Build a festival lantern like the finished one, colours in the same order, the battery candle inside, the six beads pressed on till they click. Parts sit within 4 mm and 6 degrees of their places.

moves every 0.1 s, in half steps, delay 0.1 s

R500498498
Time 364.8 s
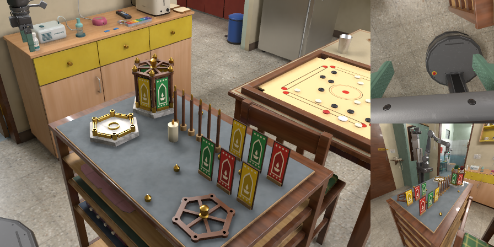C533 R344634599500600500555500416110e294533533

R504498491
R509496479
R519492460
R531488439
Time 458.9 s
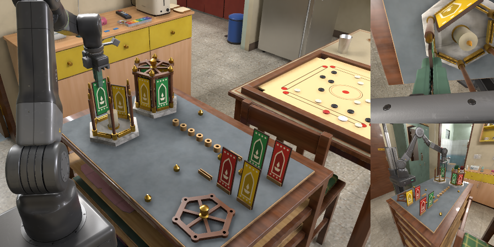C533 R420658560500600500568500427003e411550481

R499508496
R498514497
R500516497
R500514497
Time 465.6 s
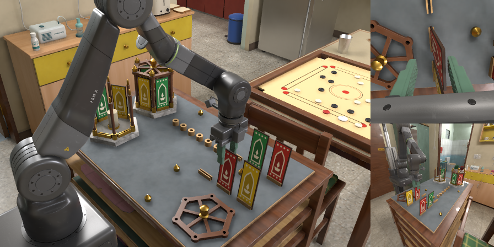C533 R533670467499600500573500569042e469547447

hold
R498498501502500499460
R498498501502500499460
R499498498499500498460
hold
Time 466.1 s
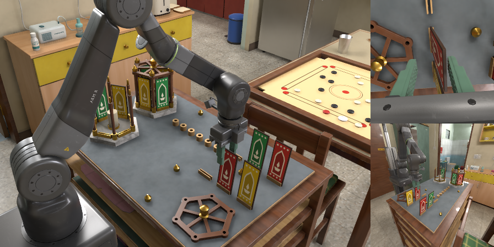C533 R533670467500600501573500569042e469547447

R497500500500500500467
hold
R497496500
R497484500
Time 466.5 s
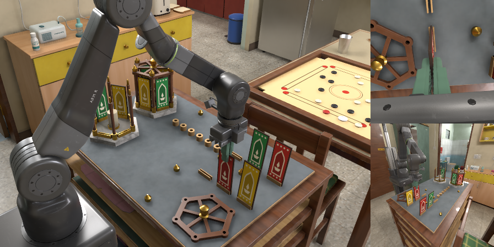C533 R533670467500600500573500568003e469547447

R496468501
R480450513500504500500
R460440530500506500500
R436444545500508500500
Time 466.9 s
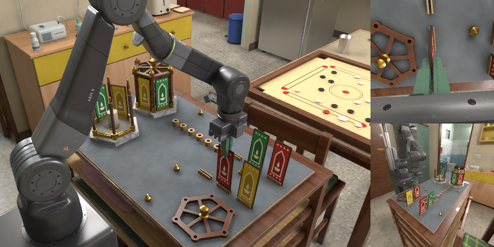C533 R532664468500600500574500568003e465544446

R421452558500510500500
R413460564500512500500
R410462564501512502500
R412464562501510502500
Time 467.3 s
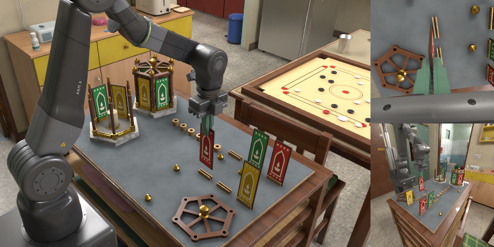C533 R516653480501600500578500562003e451538445

R413464564501510502500
R411464565501512502500
R411466565500512500500
R411466565500512500500
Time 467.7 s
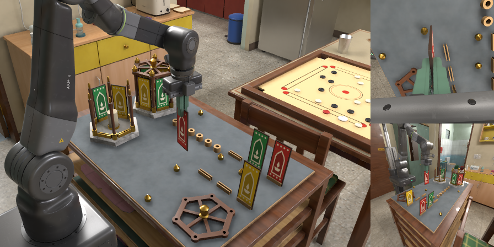C533 R497645494500600500583500555003e439535444

R413466567501512502500
R413468564501510502500
R413468564501510502500
R411466565501512502500
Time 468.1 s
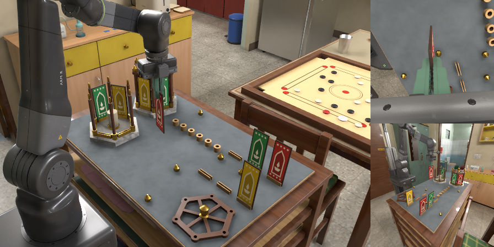C533 R481639507501600500587500549003e430533444

R411468565501512502500
R410468564501510502500
R412468562501510502500
R410468561500512500500
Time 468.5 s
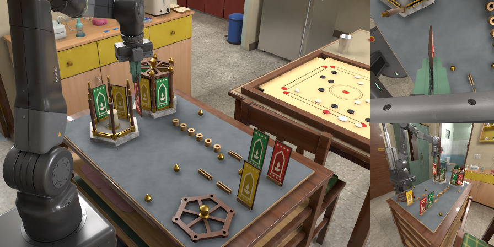C533 R459631523500600500591500540003e424533446

R410470561500512500500
R408470561501510502500
R407470556501510502500
R402472547501512502500
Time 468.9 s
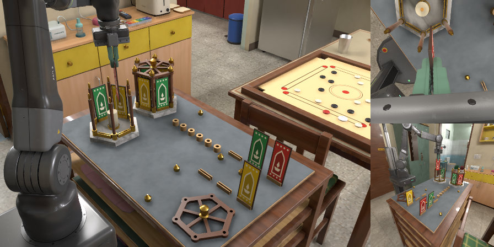C533 R439625536501600500595499533003e419535451

R401482536501512502500
R413512513501510502500
R431546493501508502500
R463580489
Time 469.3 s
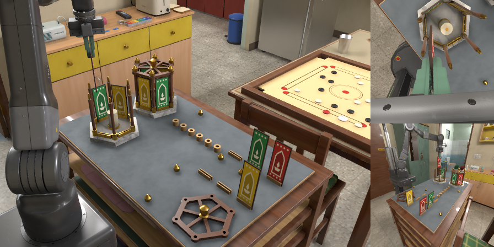C533 R418623544501600500597499525003e412536456

R488602494
R502608499498500501500
R503598498
R502576496
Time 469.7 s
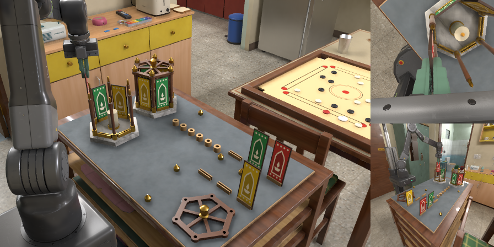C533 R413643543500600500597500523003e410539462

R500552497
R500534497
R500524497
R500512497
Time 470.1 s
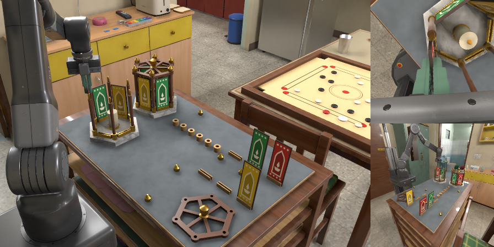C533 R414656543500600500597500523003e409542469

hold
hold
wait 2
R503498498
hold
